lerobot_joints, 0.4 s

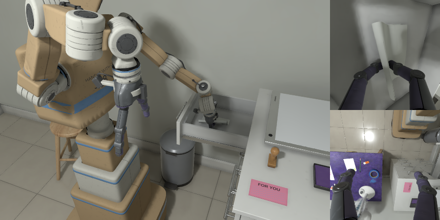R joints 153 3 146 69 74 77 132, 406 -368 1247, 0 0 -100, 0 100 0, 126, tips 0 -74 146, 0 74 147. L joints 45 10 -41 45 -45 -84 -22, 477 327 745, 9 50 -86, 0 87 50, 0, tips 0 13 144, 0 -1 143. Torso joints 524. Camera 677 -818 1691, -31 74 -60, 93 36 -3
{"right_j1.pos": 153.5, "right_j2.pos": 3.1, "right_j3.pos": 146.3, "right_j4.pos": 68.8, "right_j5.pos": 73.8, "right_j6.pos": 76.9, "right_j7.pos": 131.7, "right_grip.pos": 100, "right_thumb_x.pos": 0.0, "right_thumb_y.pos": -74.4, "right_thumb_z.pos": 146.1, "right_index_x.pos": 0.0, "right_index_y.pos": 73.6, "right_index_z.pos": 146.7, "left_j1.pos": 45.4, "left_j2.pos": 10.2, "left_j3.pos": -41.4, "left_j4.pos": 45.0, "left_j5.pos": -45.5, "left_j6.pos": -83.7, "left_j7.pos": -21.7, "left_grip.pos": 0, "left_thumb_x.pos": 0.0, "left_thumb_y.pos": 13.4, "left_thumb_z.pos": 144.0, "left_index_x.pos": 0.0, "left_index_y.pos": -1.3, "left_index_z.pos": 142.9, "t1.pos": 524.5}

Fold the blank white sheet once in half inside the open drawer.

{"right_j1.pos": 153.5, "right_j2.pos": 3.0, "right_j3.pos": 146.2, "right_j4.pos": 68.8, "right_j5.pos": 73.8, "right_j6.pos": 76.9, "right_j7.pos": 131.7, "right_grip.pos": 100, "right_thumb_x.pos": 0.0, "right_thumb_y.pos": -74.4, "right_thumb_z.pos": 146.1, "right_index_x.pos": 0.0, "right_index_y.pos": 73.6, "right_index_z.pos": 146.8, "left_j1.pos": 44.8, "left_j2.pos": 10.0, "left_j3.pos": -38.1, "left_j4.pos": 47.4, "left_j5.pos": -48.3, "left_j6.pos": -86.6, "left_j7.pos": -20.8, "left_grip.pos": 21, "left_thumb_x.pos": 0.0, "left_thumb_y.pos": 29.6, "left_thumb_z.pos": 145.5, "left_index_x.pos": 0.0, "left_index_y.pos": -26.9, "left_index_z.pos": 146.0, "t1.pos": 524.4}
